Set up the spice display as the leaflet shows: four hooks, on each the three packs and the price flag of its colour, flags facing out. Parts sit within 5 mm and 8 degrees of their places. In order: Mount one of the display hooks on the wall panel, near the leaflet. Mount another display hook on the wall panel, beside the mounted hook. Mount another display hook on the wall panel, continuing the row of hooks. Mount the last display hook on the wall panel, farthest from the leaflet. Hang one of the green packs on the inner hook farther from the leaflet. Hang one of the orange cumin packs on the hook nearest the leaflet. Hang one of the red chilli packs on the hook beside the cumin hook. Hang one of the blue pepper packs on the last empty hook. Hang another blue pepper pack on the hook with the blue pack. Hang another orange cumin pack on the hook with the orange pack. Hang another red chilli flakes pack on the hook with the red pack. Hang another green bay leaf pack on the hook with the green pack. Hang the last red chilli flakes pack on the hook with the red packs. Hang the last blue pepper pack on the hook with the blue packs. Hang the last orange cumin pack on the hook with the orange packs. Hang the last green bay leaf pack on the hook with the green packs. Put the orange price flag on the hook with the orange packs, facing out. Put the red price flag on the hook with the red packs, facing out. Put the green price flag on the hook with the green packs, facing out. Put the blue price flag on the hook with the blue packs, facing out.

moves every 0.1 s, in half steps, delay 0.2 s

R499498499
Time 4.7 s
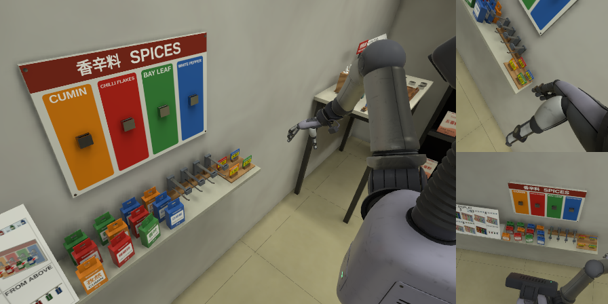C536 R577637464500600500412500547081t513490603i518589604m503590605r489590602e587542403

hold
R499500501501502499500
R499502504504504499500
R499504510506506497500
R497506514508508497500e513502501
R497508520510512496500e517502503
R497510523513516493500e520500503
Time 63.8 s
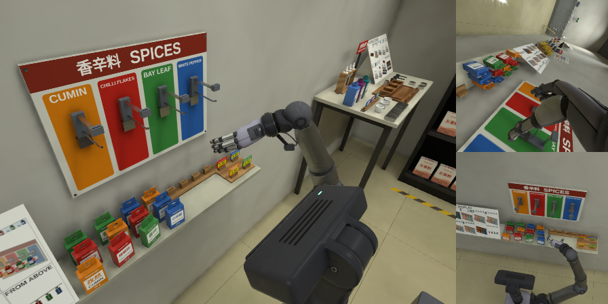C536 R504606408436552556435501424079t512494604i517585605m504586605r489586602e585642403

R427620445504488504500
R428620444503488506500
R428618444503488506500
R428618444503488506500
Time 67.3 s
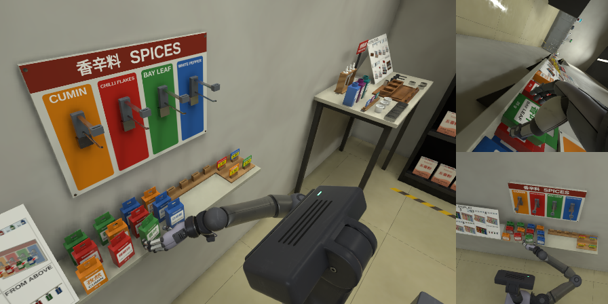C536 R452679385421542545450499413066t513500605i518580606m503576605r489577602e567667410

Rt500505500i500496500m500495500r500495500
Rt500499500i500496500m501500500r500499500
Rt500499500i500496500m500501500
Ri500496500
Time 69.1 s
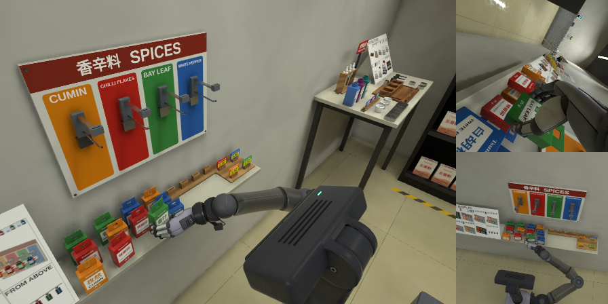C536 R460662386423542548447499415054t513505605i518571606m503572605r489571602e573660410

R554382561500512500500
R547384571500514500500e514474492
R542384578500514500500e503476494
R540384578500514500500
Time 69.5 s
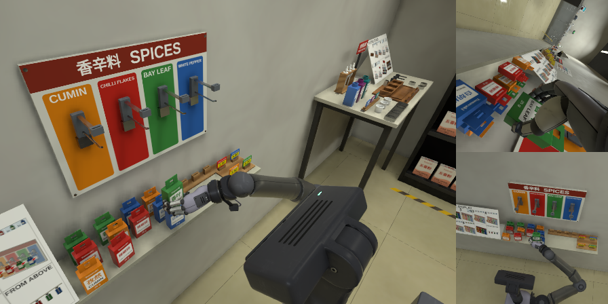C536 R471643393426542553442500419054t513505605i518571606m503572605r489571602e580653408

R537382575500512500500
R534380569500512500500
R529382563500512500500
R514400553
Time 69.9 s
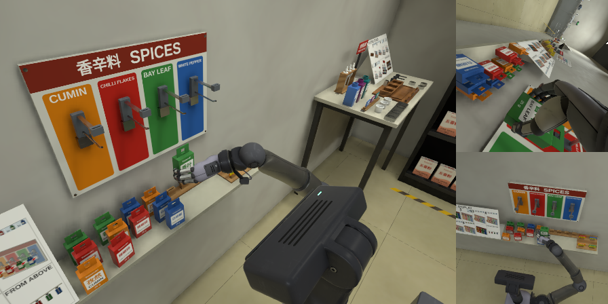C536 R477625405430542558436499423054t513505605i518571606m503572605r489571602e579649407

R499422540t498507500e458464493
R492452524
R492474512
hold
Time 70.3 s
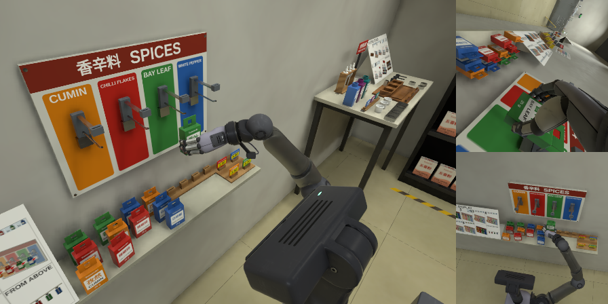C536 R480608415433542561433499426054t513505605i518571606m503572605r489571602e574642405

hold
hold
hold
R487502507503498503500
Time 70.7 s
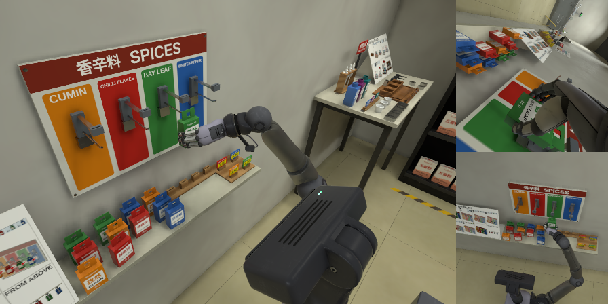C536 R480605416433542561432499426054t512505605i518571606m503572605r489571602e572640405

R475506517
R461508534503496503500
R450508543
R443506550
R440504553
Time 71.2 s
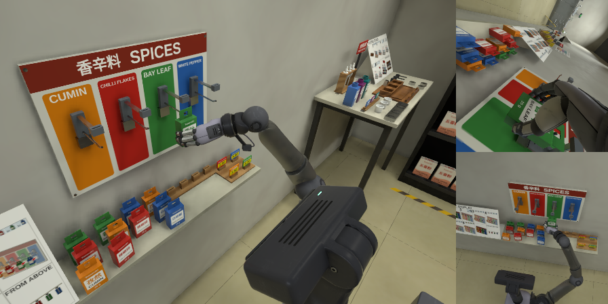C536 R477606419432540561433499426054t512505605i518571606m503572605r489571602e570640405

R446504548
R456504538
R472502523t500508500e468500497
R485500511
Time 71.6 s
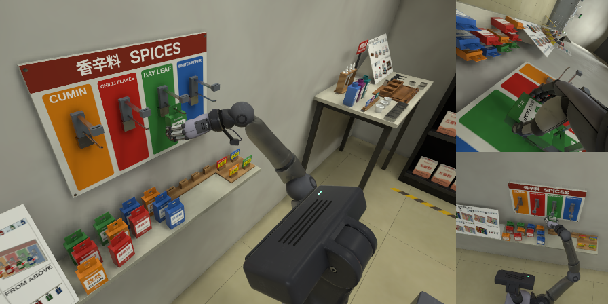C536 R468607427431540560434499425054t512505605i518571606m503572605r489571602e562639405

hold
hold
hold
hold
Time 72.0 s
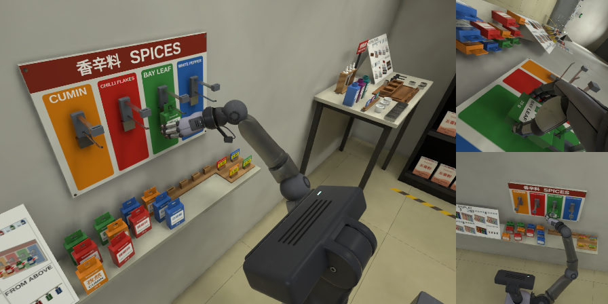C536 R464607430431540560434499425054t512505605i518571606m503572605r489571602e558639404

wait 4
Rt500504500i500498500m500499500r500499500
R502500496t499500500i500499500m500499500r500499500
Rt500498500i500502500m500502500r500502500
R503502492t500498500i500503500m500503500r500503500
R515504478t500497500i500505500m500505500r500505500
R528510460t500493500i500509500m500510500r500510500
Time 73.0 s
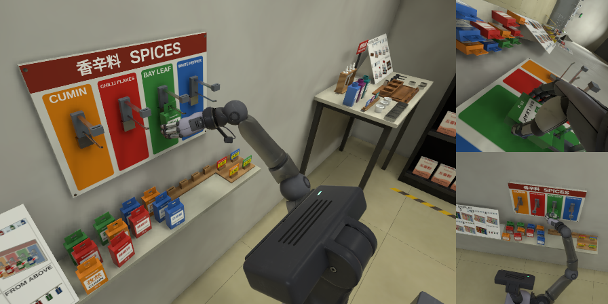C536 R465608430431540561434499425057t512503605i518572606m503572605r489572602e558639404

R531526436t500491500i500511500m500512500r500512500
R524546415500498500500
R511568400
R497582391499496499500t501499500i500501500e542536510
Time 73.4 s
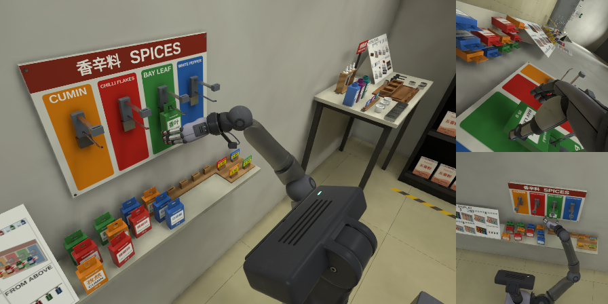C536 R468610424431540561434499425077t512494605i518584606m503584606r489584602e563641405

R484588386e527530508
R473588383499496499500e508522506
R465584383500496500500e493514504
R456580382e476508503
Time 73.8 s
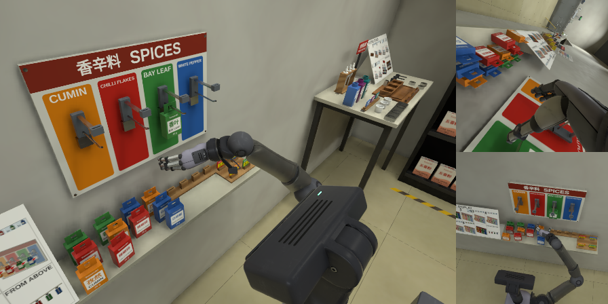C536 R468622408431540560434499425081t513492604i518586605m503586605r489586602e571646407

R449576383501496499500e457500501
R445574382500496500500e445498499
R443572383500494500500e431498496
R443574383e422500493
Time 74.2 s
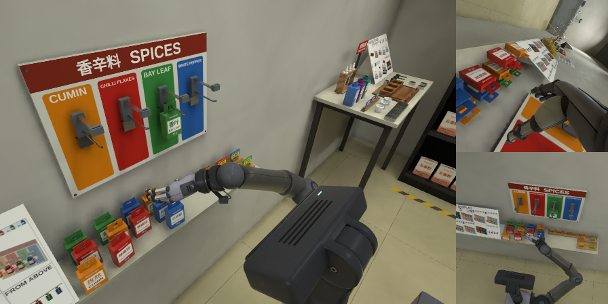C536 R461635390430540559435500424081t513492604i518586605m503586605r489586602e568647408

R443572383500496500500e411504490
R442574385500496500500
R441576386
R440578389500496500500
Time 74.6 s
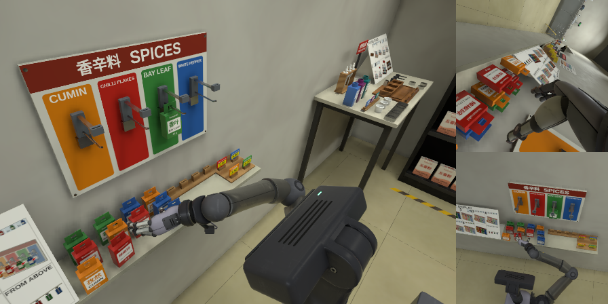C536 R452647372429540558437500422081t513492604i518586605m503586605r489586602e557647407

R440582392e392522463
R439582396500496500500e393532458
R436584404e397540454
R434580417500496500500e407546453
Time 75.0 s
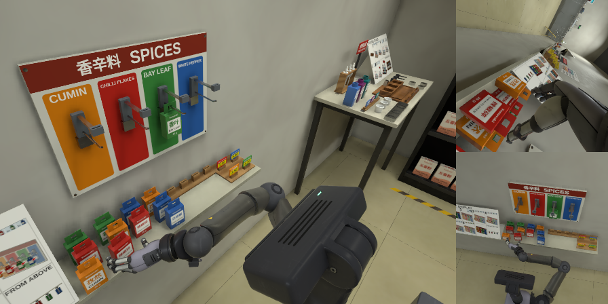C536 R442659355428540556438500421081t513492604i518586605m503586605r489586602e540649403

R437570444e429538459
R446556468e452536471
R464536487e474522483
hold
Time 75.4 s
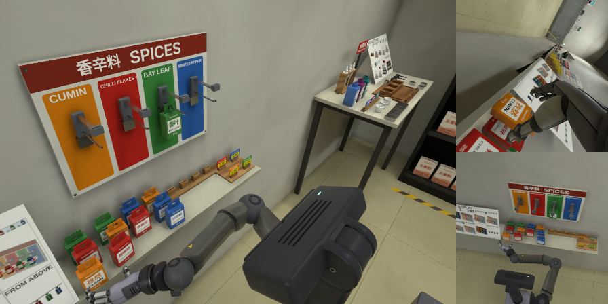C536 R432671343427540555440500420081t513492604i518586605m503586605r489586602e525655396

hold
R497502500
hold
R500500500
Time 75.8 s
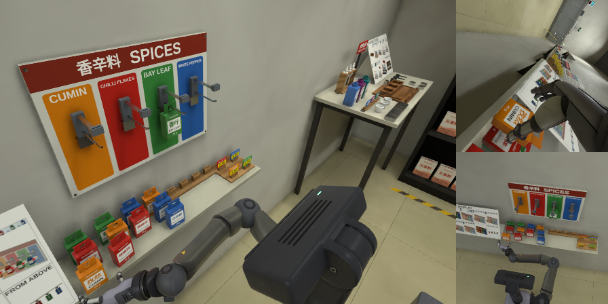C536 R429675342427540555440500420081t513492604i518586605m503586605r489586602e522658394

hold
hold
hold
R501500501
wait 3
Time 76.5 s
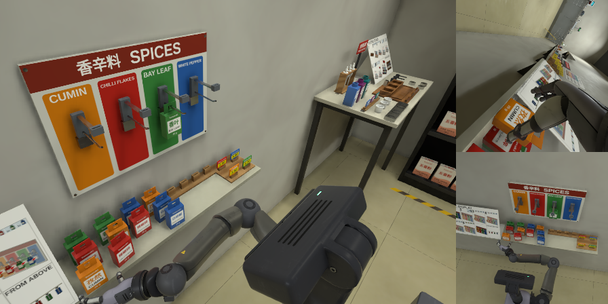C536 R429675343427540555440500420081t513492604i518586605m503586605r489586602e522658394

hold
R485506511t500506500i500497500m500496500r500495500
R472514523499500499500i500497500
R461520531t500505500i500498500m500496500r500495500
R456522532t500504500i500501499m500495500r500495500
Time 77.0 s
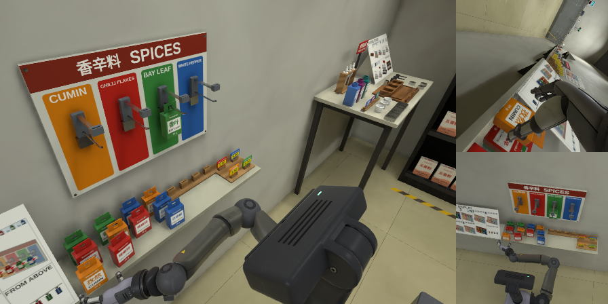C536 R428676344427540555440500420075t513496605i518583606m503584605r489583602e522658394

R462520527t500505500i500503498r500495500
R471516522t500505500i500506498m500495500r500495500
R483510514t500505500i500508498m500495500r500495500
Rt500505500m500495500r500495500
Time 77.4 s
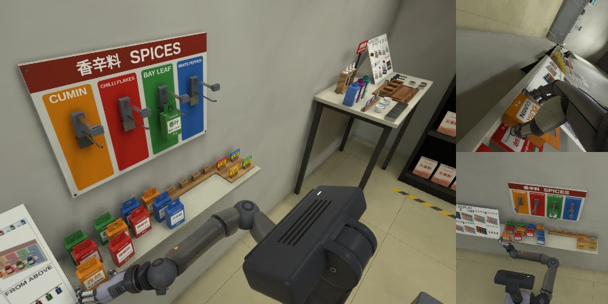C536 R421679348427541555440500420065t513502605i517579607m503579605r489577602e522660394

Rt500505500m500495500r500495500
Rt500501500m500495500r500499500
Rm500500499r500502500
Rt500505500i500498500m500500499r500503500
Rt500510500i500496501m500499500
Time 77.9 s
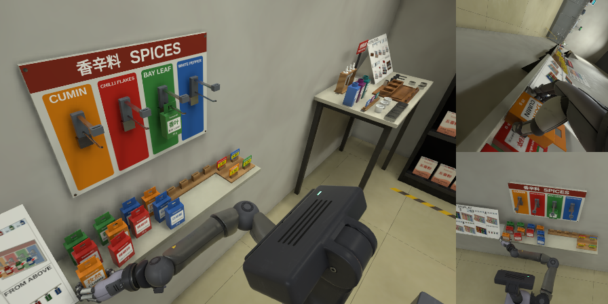C536 R420680350427541555440500420062t513505604i517586605m503573606r489573602e521660393

Rm500497500r501500500
Ri500497501m500495500r500499500
Rm500493500r500498500
R500494497
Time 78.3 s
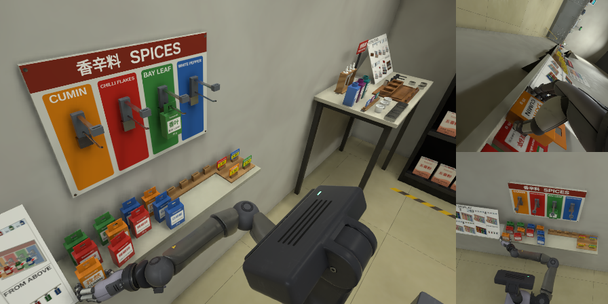C536 R420680350427541555440500420058t513508605i517583606m503575605r489576602e521660393

R506476497e506490503
R514450498e510474505
R527416505e524452511
R536388515500498500500e535434514
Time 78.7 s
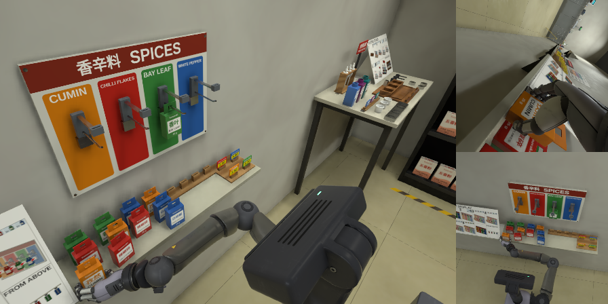C536 R420679350427541555440500420057t513508605i517581607m503574606r489575602e521660393

R543370526e545426516
R546362531e553424516
R545360537500498500500e553432513
R545360543e553438510
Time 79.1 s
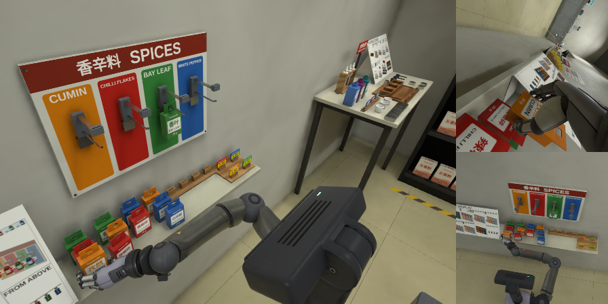C536 R424665352427541554440500420057t513508605i517581607m503574606r489575602e526651395

R543360550500498500500e553444508
R543360553e549448503
R543362553500498500500e544454500
R543362550e534458496
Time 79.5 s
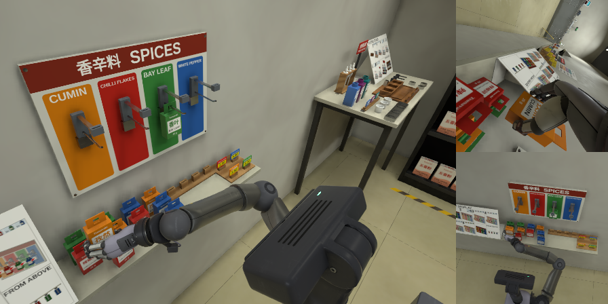C536 R431643359427541554441500419057t514508605i517581607m503574606r489575602e534641397

R542362548501498501500e526458490
R537368545t498507499m501494499e516460485
R520388539501498501500
R503414533500498500500
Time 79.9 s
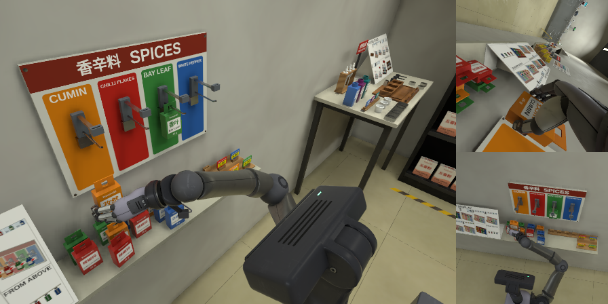C536 R438622367426541553442500419057t514508605i517581607m503574606r489575602e540634397

R495446521
hold
R497488503
hold
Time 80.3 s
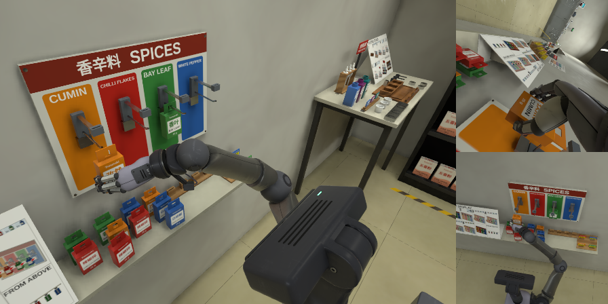C536 R440606373425541552443500418057t513508604i517581607m504574605r489575602e540629394

hold
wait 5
Rt500508500m500495500
hold
hold
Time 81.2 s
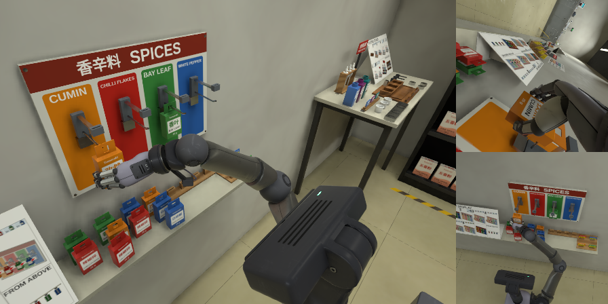C536 R440605374425541552443500418057t513508604i517581607m504574605r489575602e539628393

R486502508501498499500
R474506519503496500500
R459510532
R450510541
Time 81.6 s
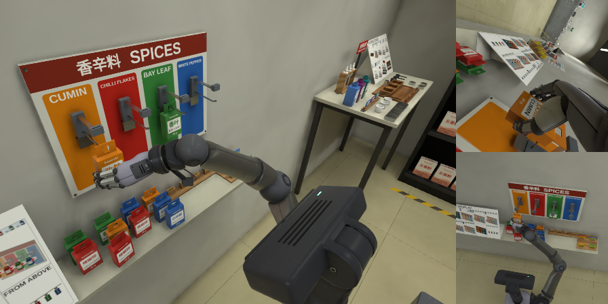C536 R439605374425541552443500418057t513509605i517581607m503575606r489575602e539628393

R442508549e455514481
R439504554e449512474
R443504550
R453504541
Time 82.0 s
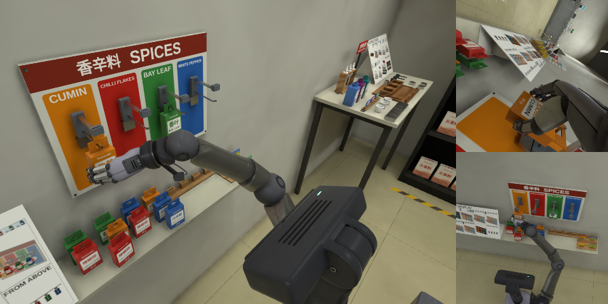C536 R432606380424541551444501417057t513509605i517581607m503575606r489575602e535630391

R471504524
hold
hold
R500498500
